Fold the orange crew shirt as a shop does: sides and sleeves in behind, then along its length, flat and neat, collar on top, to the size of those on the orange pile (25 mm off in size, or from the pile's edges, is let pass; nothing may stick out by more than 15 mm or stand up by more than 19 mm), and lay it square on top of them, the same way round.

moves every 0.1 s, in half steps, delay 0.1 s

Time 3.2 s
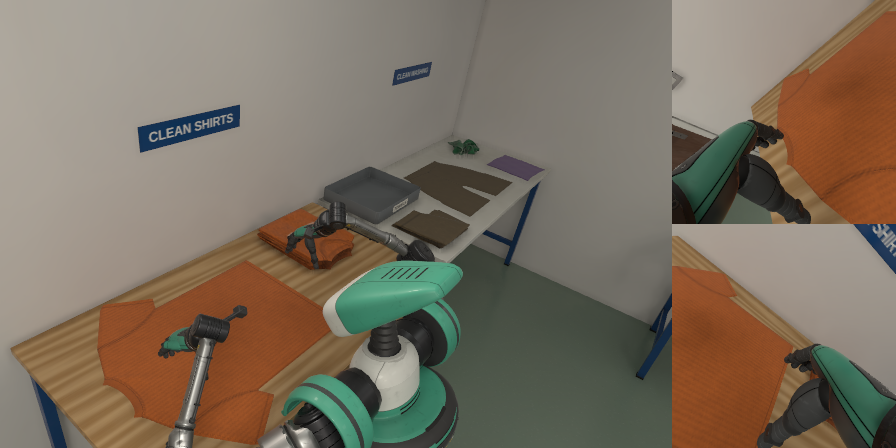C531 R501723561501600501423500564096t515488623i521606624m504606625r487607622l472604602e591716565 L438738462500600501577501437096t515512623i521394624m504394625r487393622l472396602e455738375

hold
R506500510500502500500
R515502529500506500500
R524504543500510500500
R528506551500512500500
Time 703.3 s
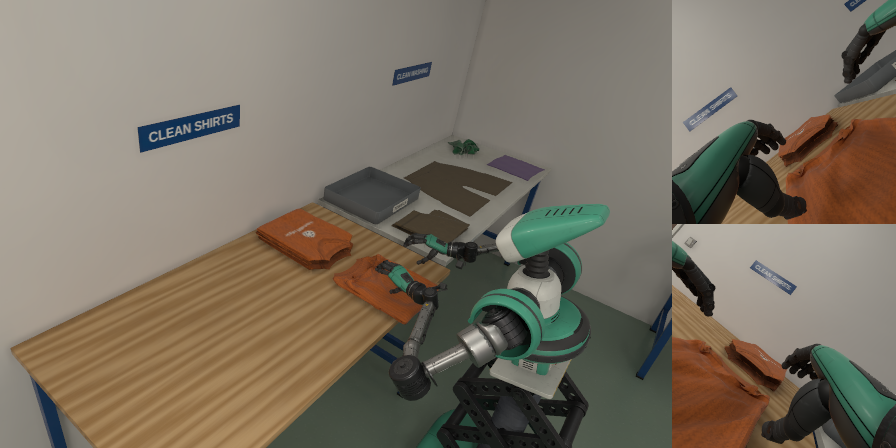C531 R611765645433571521433429521078t515500624i521593626m504594625r488594622l472595607e742734648 L582766604457570557542571444077t515499624i521407625m504407625r487406622l473405607e583759481

B480510493
B466517489
B456522486
B450526484
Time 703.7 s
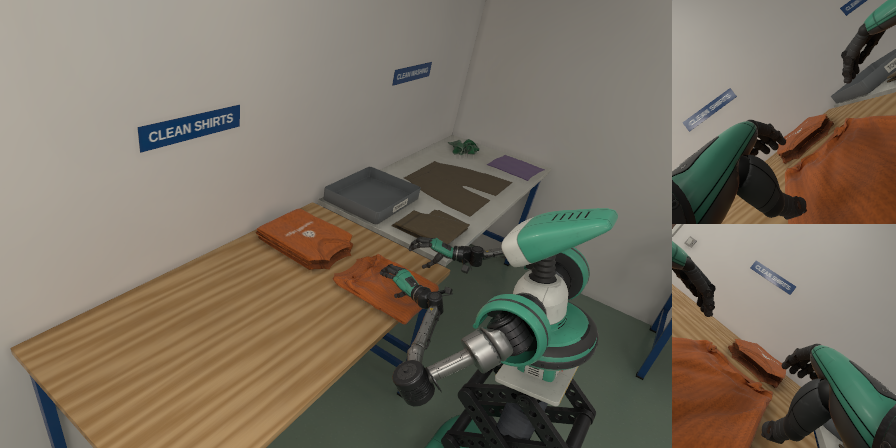C531 R618766637433571523433429523078t515500624i521593626m504594625r488594622l472595607e748734640 L588766597459571557541571442077t515499624i521407625m504407625r487406622l473405607e586759476

B450526484
R498502501 B455523486
B465517489
B478511493
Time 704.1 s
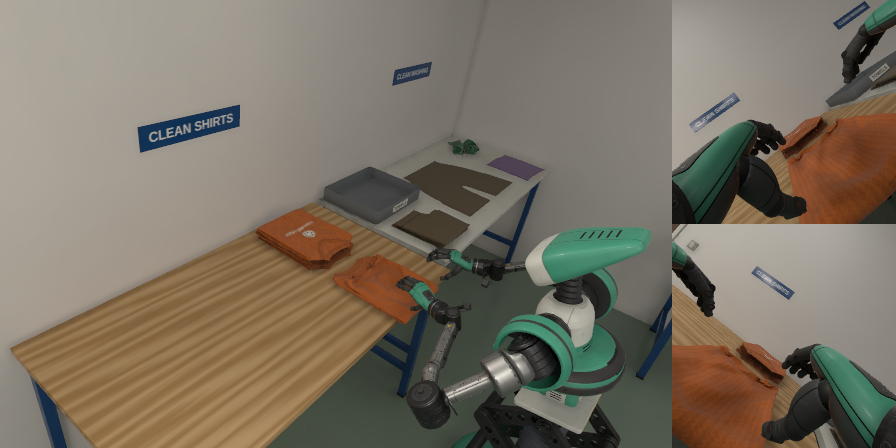C531 R631765620434571526434429525078t515500624i521593626m504594625r488594622l472595607e761734617 L600765580461570560538571441077t515499624i521407625m504407625r487406622l473405607e593759460

hold
hold
hold
hold
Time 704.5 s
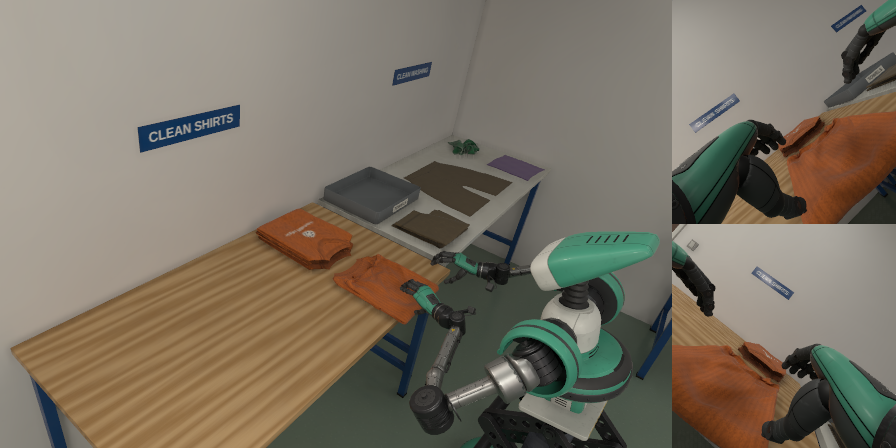C531 R634766617434571526434429526078t515500624i521593626m504594625r488594622l472595607e765735611 L602766578462571560538571441077t515499624i521407625m504407625r487406622l473405607e594759456

hold
hold
hold
hold
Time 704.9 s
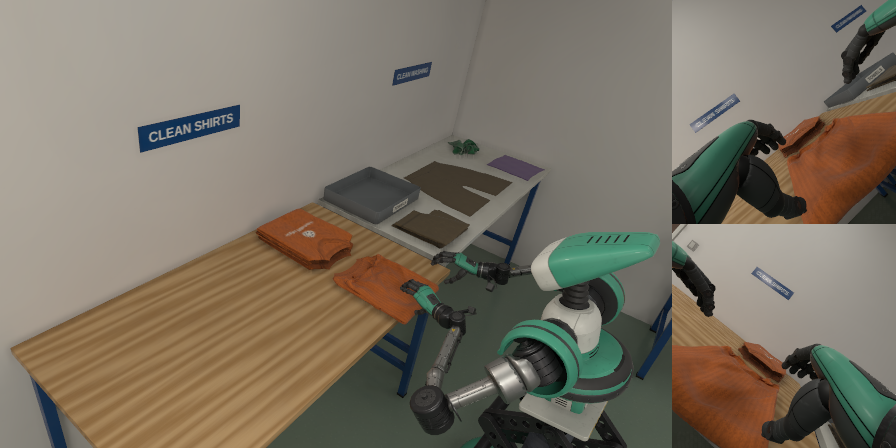C531 R634765617434571526434429526078t515500624i521593626m504594625r488594622l472595607e765734610 L602766578461570560538571441077t515499624i521407625m504407625r487406622l473405607e594759456

R502506499503500505500 L504504499505500503500
R506510493504502509500 L510508494509500506500
R508514492505502514500 L512514493513498507500
R508514492507502514500 L512514493513498507500
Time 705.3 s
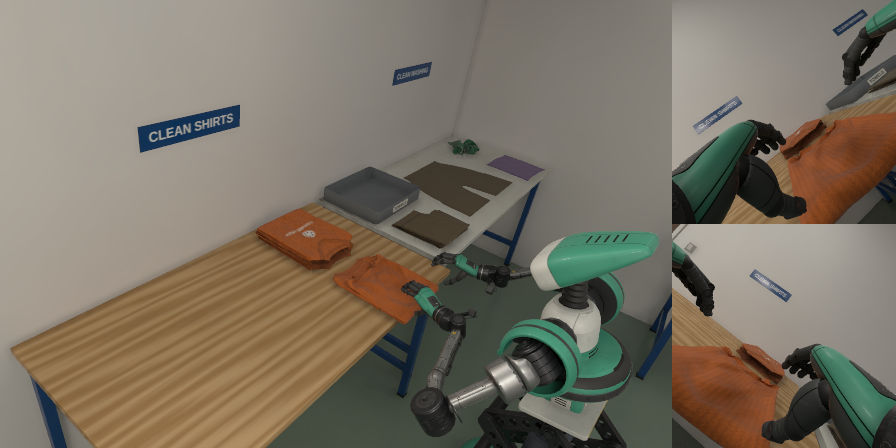C531 R634767616432567528437426525078t515500624i521593626m504594625r488594622l472595607e765735610 L603767578459567562536574444077t515499624i521407625m504407625r487406622l473405607e595760455

R508520492507500514500 L512516495514500510500
R508520492508500517500 L512518495514500510500
R510522492508502519500 L514520493516498510500
R510524492507502520500 L515520491518498511500
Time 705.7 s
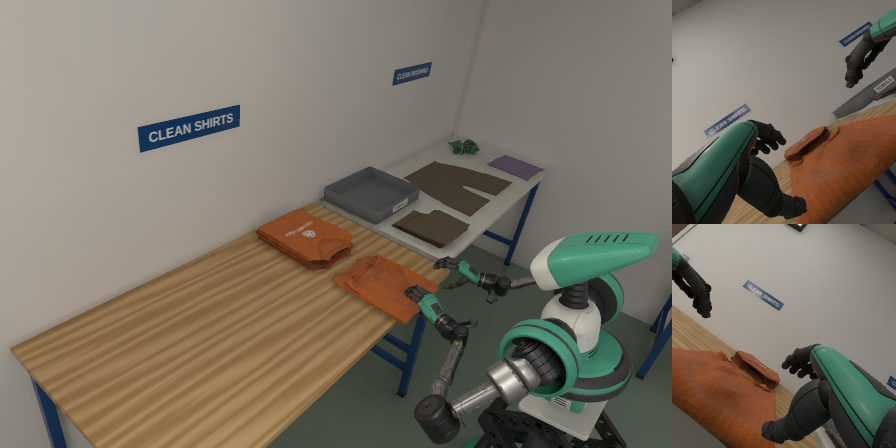C531 R636770615425558531446418521078t515500624i521593626m504594625r488594622l472595607e766739609 L605770577455558568532582452077t515499624i521407625m504407625r487406622l473405607e599764453

R509526490509502521500 L513522491519498513500
R508528492511502521500 L510526492519498513500
R508530492511502521500 L510528494519498513500e515516500
R510532494509502523500 L510528494521500514500
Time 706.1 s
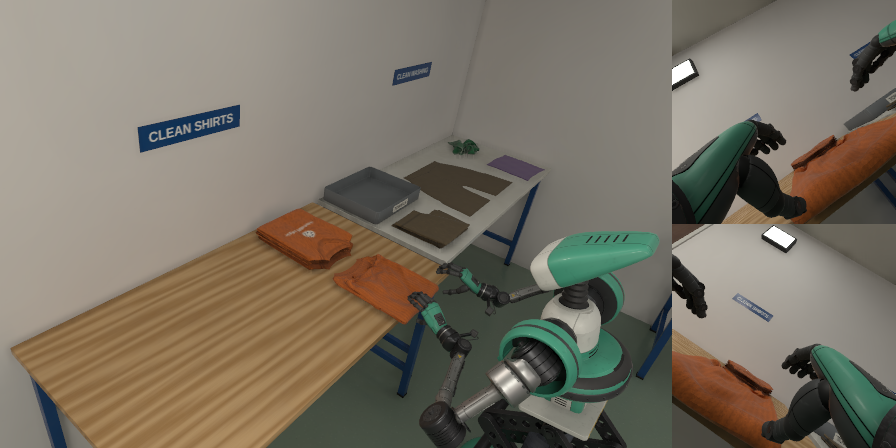C531 R638775613417544535459410517078t515500624i521593626m504594625r488594622l473595607e765745607 L607774575449544574525590464077t515499624i521407625m504407625r487406622l473405607e603769451

R508532494509502523500 L510528494521500514500
R506530493509502521500 L508530494519498513500
R505528495510502519500 L507528496517498513500
R504528499510500519500 L505526497516498510500
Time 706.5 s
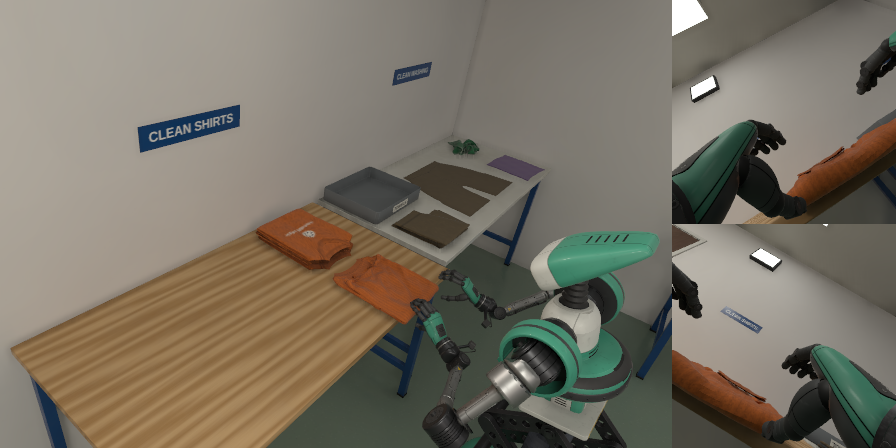C531 R639780612412528539474404512078t515500624i521593626m504594625r488594622l473595607e763752605 L609779574445528579516596477077t515499624i521407625m504407625r487406622l473405607e606772452

R502528499508500519500 L502526499516498510500
R501526498508502517500 L502524499514500510500
R500524500507502514500 L502522499512500509500
R502522501507502514500 L500520500512500509500
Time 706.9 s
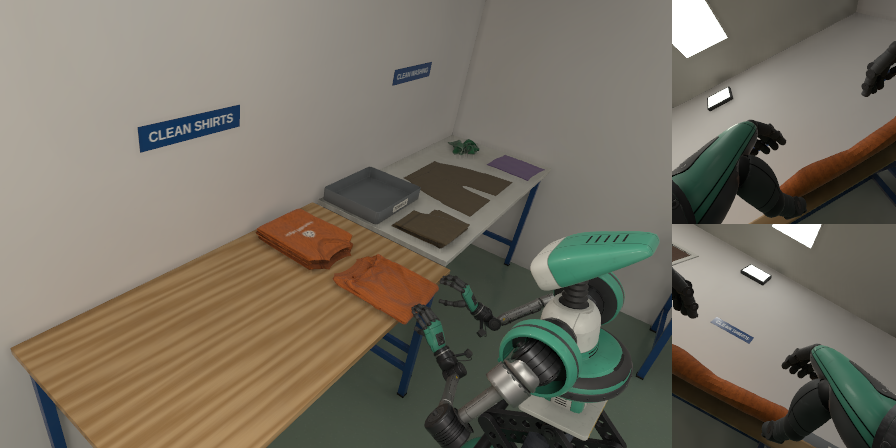C531 R639785612410515540486401506078t515500624i521593626m504594625r488594622l473595607e758759602 L610784574443515581509599488077t515499624i521407625m504407625r487406622l473405607e609775455

R501520502505502512500 L500520500513498507500
R500518500506500510500 L500518500511498507500
R500510500504500507500
R500504500 L500504500
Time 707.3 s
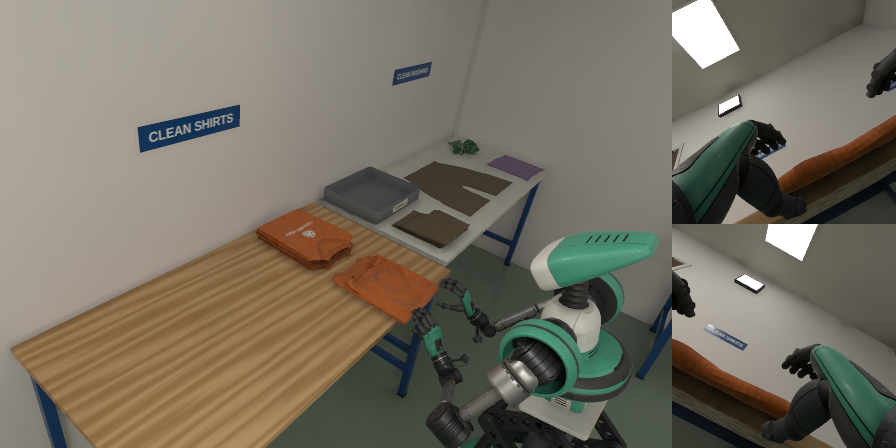C531 R639789612409506541494400502078t515500624i521593626m504594625r488594622l473595607e754764600 L610787574442505581503600496077t515499624i521407625m504407625r487406622l473405607e611778458

hold
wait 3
L501498498
hold
hold
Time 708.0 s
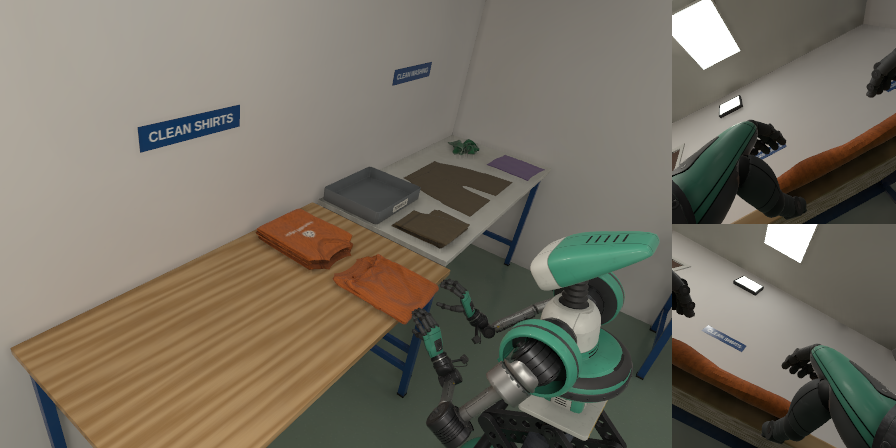C531 R639789612409505541495400502078t515500624i521593626m504594625r488594622l473595607e754765600 L610787574442506581503600495077t515499624i521407625m504407625r487406622l473405607e611778459

L500500500
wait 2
R495498505 L495500505
R490498508 L489498510
R487498511 L486496513
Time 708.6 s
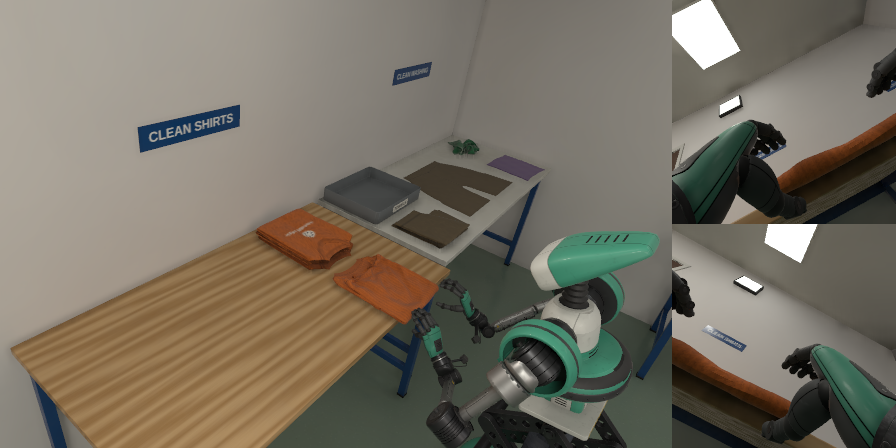C531 R639789612409505541495400502078t515500624i521593626m504594625r488594622l473595607e753765600 L610787574442506581503600495077t515499624i521407625m504407625r487406622l473405607e611778459

R484498512 L484496512
R484496514 L484494514
R482494514 L481494516
R481494516 L481492518
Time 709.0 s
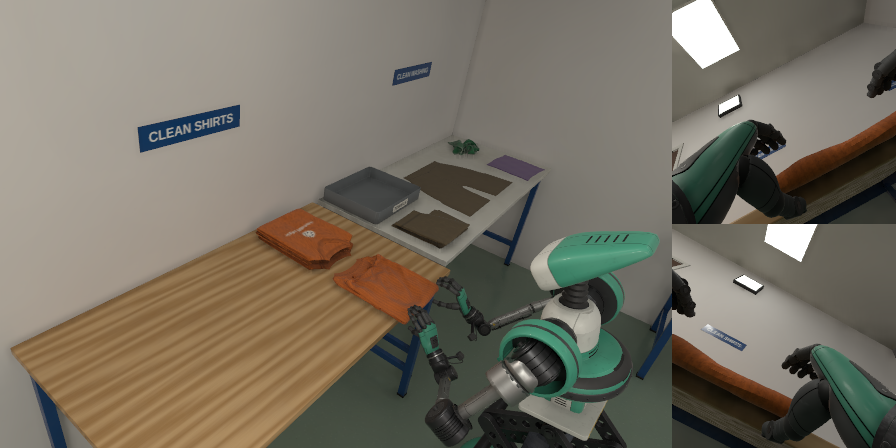C531 R636789615409505541495400502078t515500624i521593626m504594625r488594622l473595607e751766600 L606786577442505581503600496077t515499624i521407625m504407625r487406622l473405607e610777460

R481494516 L481490518
R483490516 L483486518
R484486514 L483484516
R487484509 L489484512
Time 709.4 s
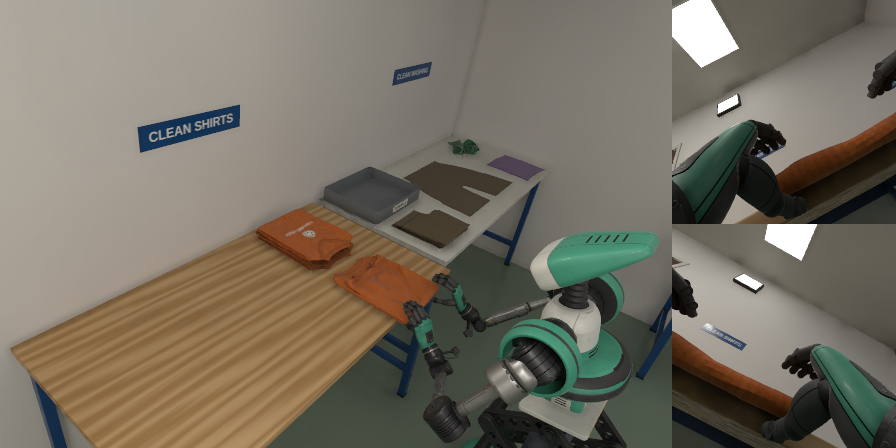C531 R632787618409505541495400502078t515500624i521593626m504594625r488594622l473595607e749767601 L603784581442505581503600495077t515499624i521407625m504407625r487406622l473405607e609777463

R493484504 L492484506
R497484503 L497482503
R497484503 L498482501
R498488501 L500488500
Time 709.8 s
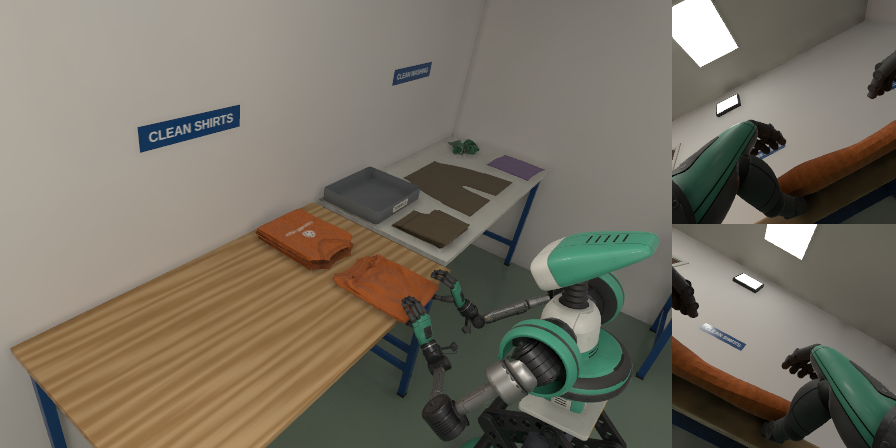C531 R630784619409505541495400502078t515500624i521593626m504594625r488594622l473595607e748766602 L601781582442506581503600495077t515500624i521407625m504407625r487406622l473405607e608776463

hold
hold
hold
R500494500 L500494500
R500488500t500501501 L500490500
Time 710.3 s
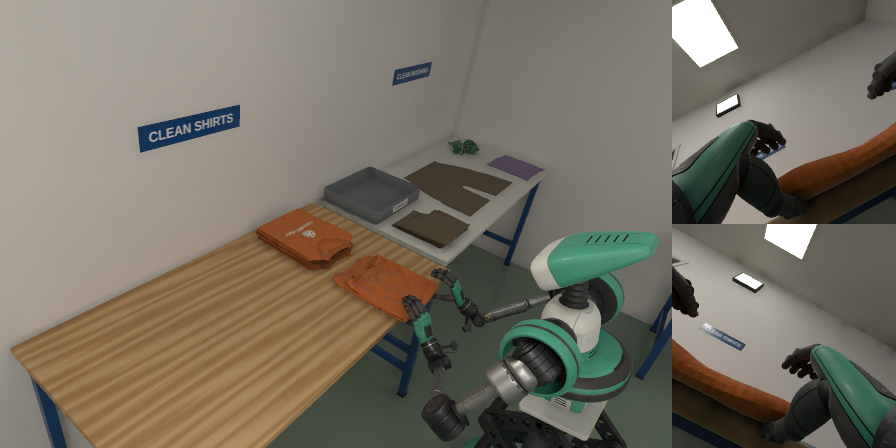C531 R630783619409505541495400502079t515499624i521593626m504594625r488594622l473595607e748765602 L601780582442506581503600495077t515500624i521407625m504407625r487406622l473405607e608776463

R500486500 L498486499
R500488500t500502501 L500488500e491492502
R497492503 L499492502
R492496506 L498496501
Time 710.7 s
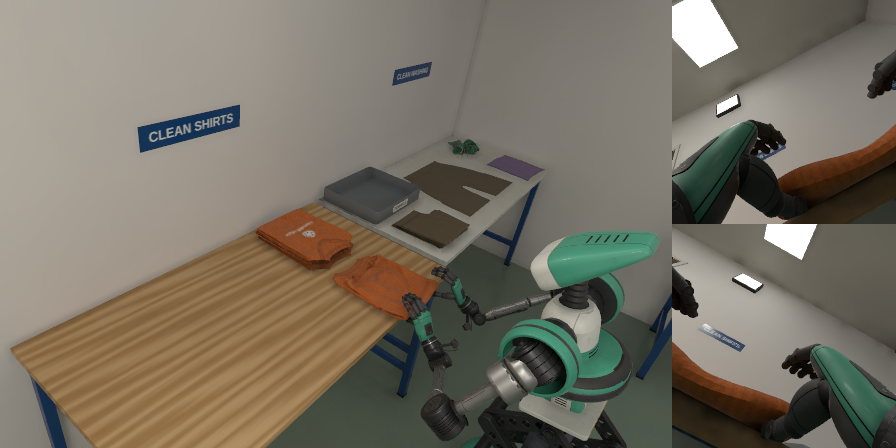C531 R630781619409505541495400502079t515499625i521593626m504594625r488594622l473595607e749764603 L601778582442506581503600495078t515500624i521407625m504407625r487406622l473405607e607775463

R489500510t500503500 L495500505
R484500512t500504500 L492500506
R484502512499500502500
Rt499505500
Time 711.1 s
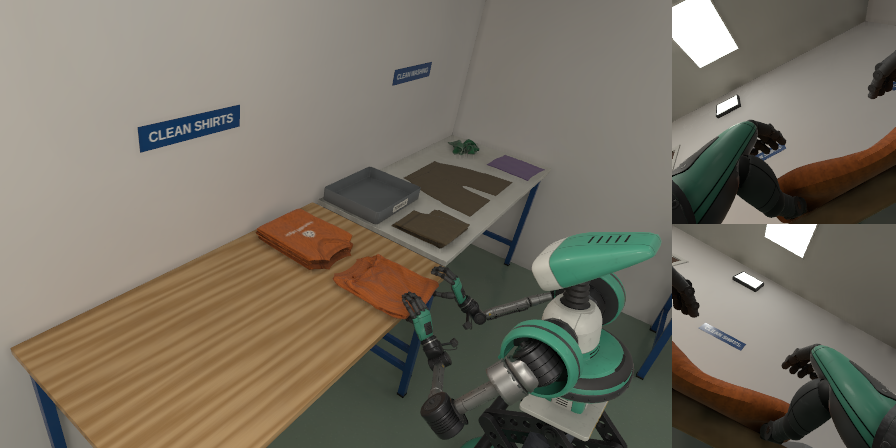C531 R630780620409507541494400503080t516498624i521593626m504594625r488594622l473595607e749764603 L601777583442505581503600495078t515500624i521407625m504407625r487406622l473405607e606774464

Rt499506500
hold
R487500509t499506501
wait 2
L493504502
Rt499507501 L493506504
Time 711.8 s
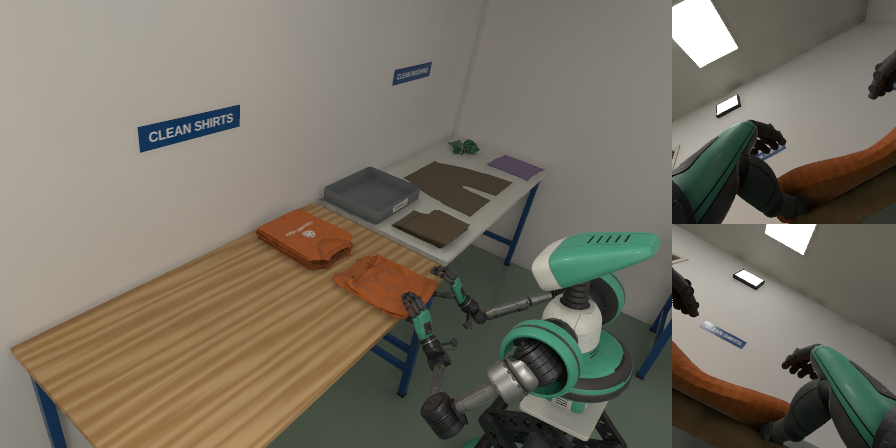C531 R630781620409508541493400504080t515499624i521593626m504594625r488594622l473595607e749764603 L600777583442505581503600495078t515500624i521407625m504407625r487406622l473405607e606774464

hold
Rt499508501
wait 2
R492500506t499508501
R498500501
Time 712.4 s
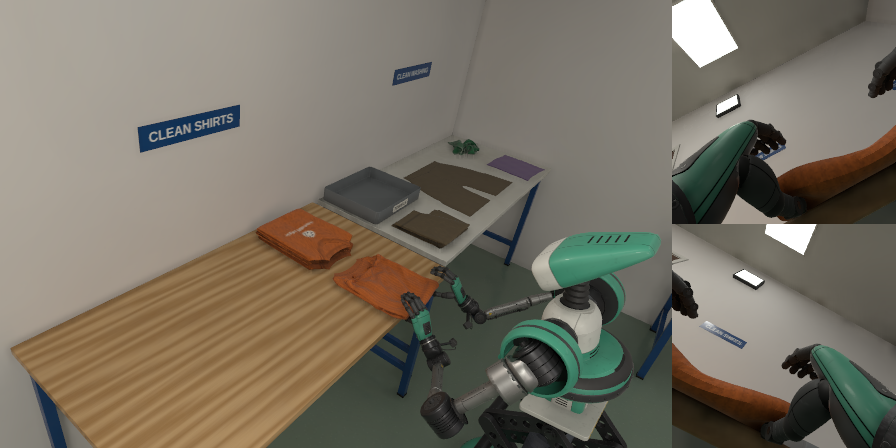C531 R630781620409508541493400504079t515499624i521593626m504594625r488594622l473595607e750764603 L600778583442505581503600496078t515500624i521407625m504407625r487406622l473405607e606774464

R501500498t498508501
R501498496
R501494496t499507501
R501494496t500499500
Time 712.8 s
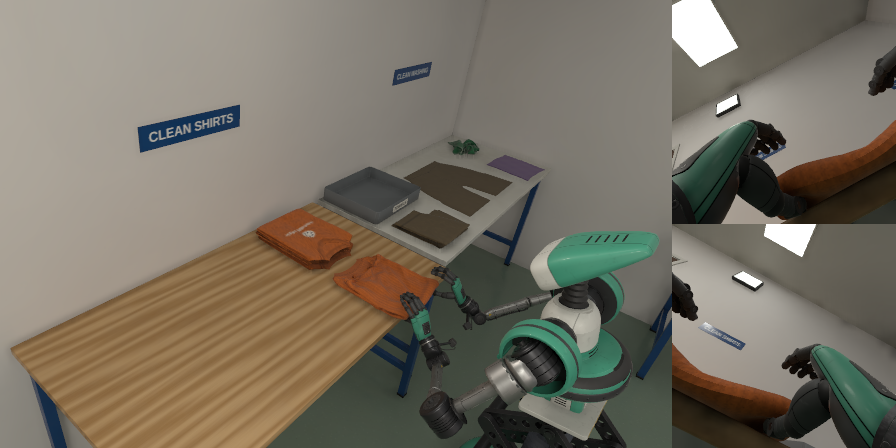C531 R630781619409506541494400503073t514505625i521593626m504594625r488594622l473595607e750764603 L599778584442506581503600495077t515499624i521407625m504407625r487406622l473405607e606774464

R501492498t501495500 Lt500501500
R500490500t501494499
R498492501
R495498505 Lt500502500
